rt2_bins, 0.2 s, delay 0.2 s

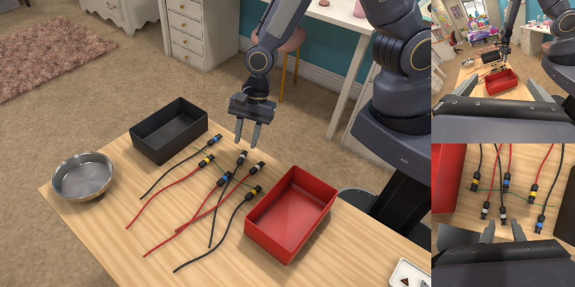R 364 -420 59, 31 10 -95, 30 -95 0, 35. L 467 25 280, -23 -92 -31, -91 31 -26, 110. Camera 843 -87 657, -51 -47 -72, -67 74 -1

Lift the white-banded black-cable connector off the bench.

0 131 129 119 128 128 128 174 128 128 128 128 128 128 0
